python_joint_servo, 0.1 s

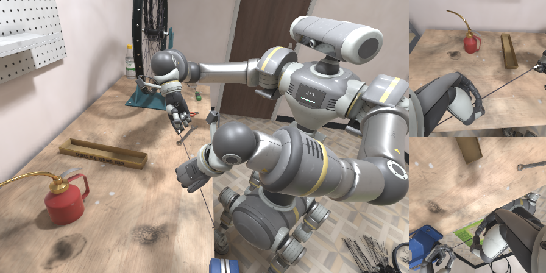R joints 81 57 -52 100 -72 83 -17, 599 -173 1090, 35 89 -30, -39 -15 -91, 0, tips 14 31 90, 16 45 92, 5 37 58, -8 35 51, -18 34 46. L joints 95 16 -69 67 94 -79 39, 644 -54 1045, -59 -32 -74, -79 42 45, 0, tips 14 -33 90, 16 -43 91, 5 -37 57, -8 -34 51, -18 -34 47. Torso joints 223. Camera 938 215 1413, -64 -55 -54, -71 69 13
right.servo_j([1.412, 0.996, -0.904, 1.753, -1.257, 1.450, -0.298])
right.gripper.move(0.000)
right.move_thumb(0.014, 0.031, 0.090)
right.move_index(0.016, 0.045, 0.092)
right.move_middle(0.005, 0.037, 0.058)
right.move_ring(-0.008, 0.035, 0.051)
right.move_little(-0.018, 0.034, 0.046)
left.servo_j([1.656, 0.271, -1.212, 1.165, 1.644, -1.387, 0.674])
left.gripper.move(0.000)
left.move_thumb(0.014, -0.033, 0.090)
left.move_index(0.016, -0.043, 0.091)
left.move_middle(0.005, -0.037, 0.057)
left.move_ring(-0.008, -0.034, 0.051)
left.move_little(-0.018, -0.034, 0.047)
torso.move(0.223)

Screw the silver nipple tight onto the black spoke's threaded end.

right.servo_j([1.407, 0.932, -0.900, 1.569, -1.009, 1.558, -0.074])
right.move_thumb(0.015, 0.033, 0.089)
right.move_index(0.017, 0.042, 0.090)
right.move_ring(-0.008, 0.034, 0.051)
left.servo_j([1.656, 0.271, -1.212, 1.164, 1.644, -1.387, 0.674])
left.move_thumb(0.014, -0.035, 0.089)
left.move_index(0.017, -0.040, 0.090)
left.move_ring(-0.008, -0.035, 0.051)
